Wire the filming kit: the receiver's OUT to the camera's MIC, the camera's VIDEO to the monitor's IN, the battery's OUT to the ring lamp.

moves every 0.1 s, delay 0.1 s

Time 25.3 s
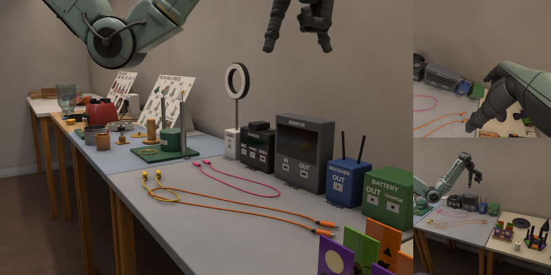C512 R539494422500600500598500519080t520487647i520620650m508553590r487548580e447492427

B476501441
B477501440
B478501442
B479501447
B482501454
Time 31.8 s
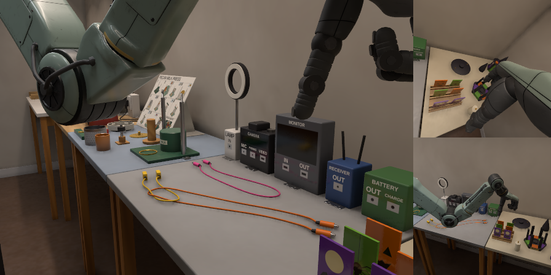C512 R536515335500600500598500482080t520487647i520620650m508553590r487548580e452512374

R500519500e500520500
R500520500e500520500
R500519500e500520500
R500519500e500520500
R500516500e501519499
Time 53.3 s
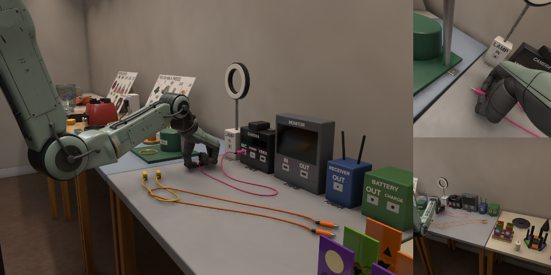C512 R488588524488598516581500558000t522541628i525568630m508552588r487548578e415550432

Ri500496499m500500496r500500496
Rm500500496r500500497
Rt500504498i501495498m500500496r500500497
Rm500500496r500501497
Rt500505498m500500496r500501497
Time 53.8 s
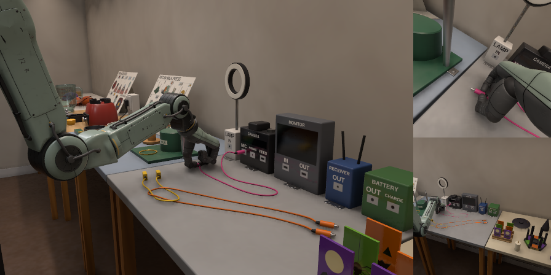C512 R488588524488598516581500558000t522542628i525567630m508553581r487549572e415550432

Rm500500496r500501497
hold
Rt501507497i501493497m500501498r500502498
R500499500t502515493i503485492m500501501r500501500
R500498500t504524486i505478485
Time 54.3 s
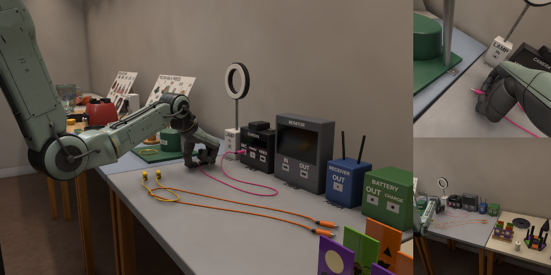C512 R488587524488598516581500558000t522543628i525567630m508553577r487551569e415550432

R500494500t504526484i505476483m500501500
R500490500t504526484i506475482r500501499
R502483497m500500498
R505478492500501500500
R511474484499508501500r500500499
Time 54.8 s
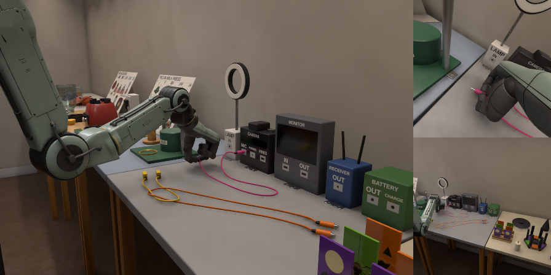C512 R489580522488598516582500558000t523544628i525566631m508554576r487552568e416549433

R516474475497516503500
R521479466496523506500
R526485459496527507500
R529493454497528507500
R531499450497527506500
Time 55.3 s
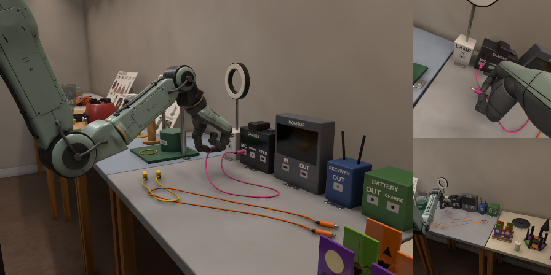C512 R501571503486597517598511519000t523544628i525566631m508554576r487551567e420548433

R532501449497526506500
R532502449498525507500
R532503449499525507500
R532502449500526506500
R532502449500526506500
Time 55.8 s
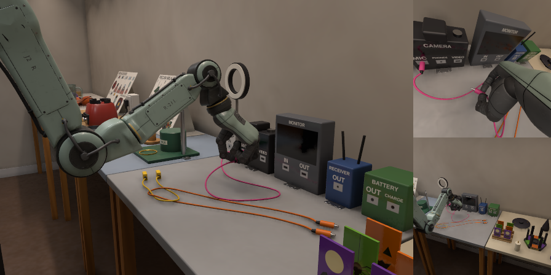C512 R518571475483596524593524472000t523544628i525566631m508554576r487551567e429546430

R532502449501526506500
R532502450502525506500
R531502450502525506500
R531504451502526505500
R530506452503525504500
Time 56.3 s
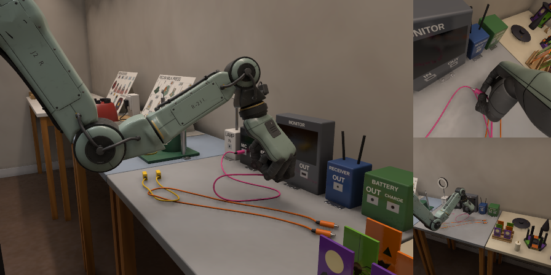C512 R535573448486592536566536434000t523544628i525566631m508554576r487551567e443542425

R526508458503522503500
R521510465503519503500
R515510476502514502500
R509508486501508501500
R504504494500504500500
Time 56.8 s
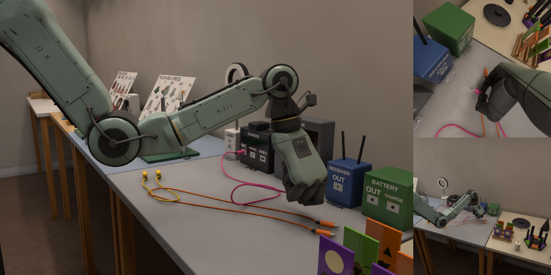C512 R546577432494589545540543419000t523544628i525566631m508554576r487551567e451537420

R501501498
R500500500499500499500
hold
hold
hold
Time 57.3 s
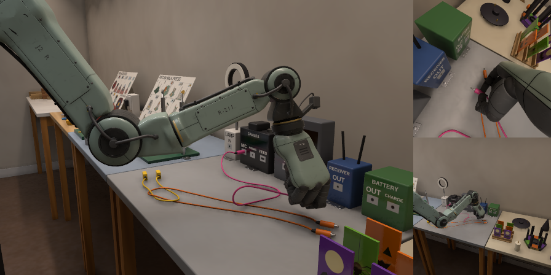C512 R546578431495590544540542419000t523544628i525566631m508554576r487551567e451538420

hold
hold
hold
hold
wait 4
R504500502
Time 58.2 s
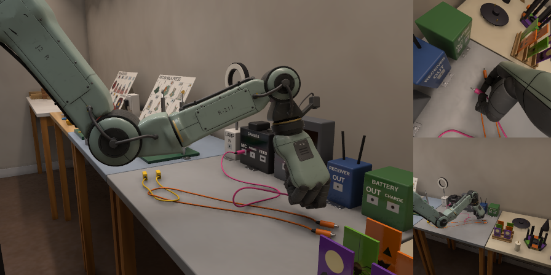C512 R546578431495590544540542419000t523544628i525566631m508554576r487551567e451538420

R510500506
R518500511
R524500514
R526499515
R525499514500499499500
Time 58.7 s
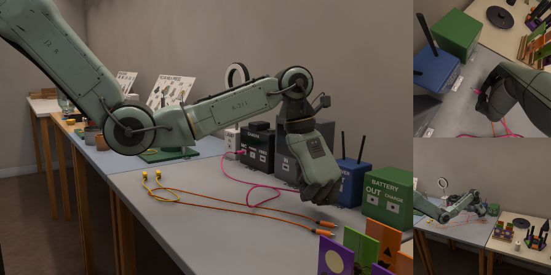C512 R556578437494590544540543419000t523544628i525566631m508554576r487551567e460531423

R520499511
R515499509
R511499507
R507500504
R505500502
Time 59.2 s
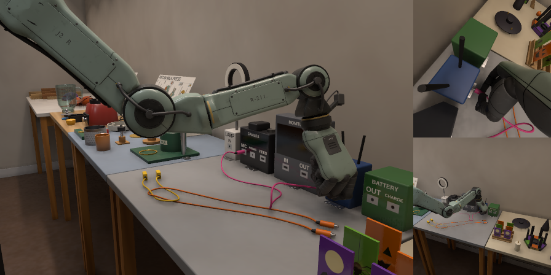C512 R564577442495590544541542419000t522544628i525566631m508554576r487551567e467525425

R503500502
hold
R502500501
hold
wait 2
R504500503
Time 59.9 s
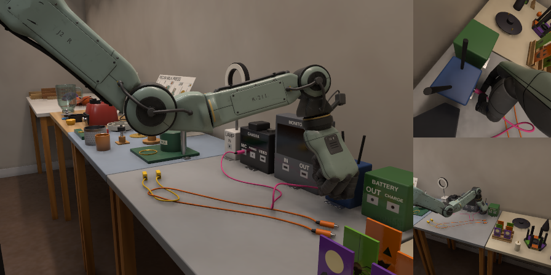C512 R565577442495590544541542419000t522544628i525566631m508554576r487551567e467524425

R507499505
R509499506
R510499507
R511499508
R510498508
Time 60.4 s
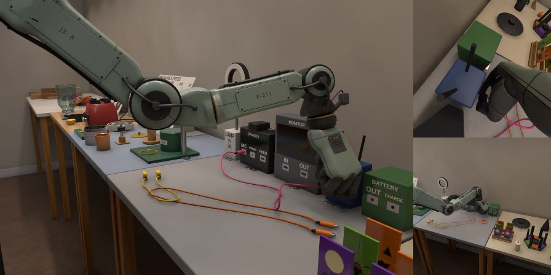C512 R568578443495590544540542419000t520545628i525567631m508554576r487551567e470521426

R509498508
R508498508
hold
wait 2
R505498506
R503498505
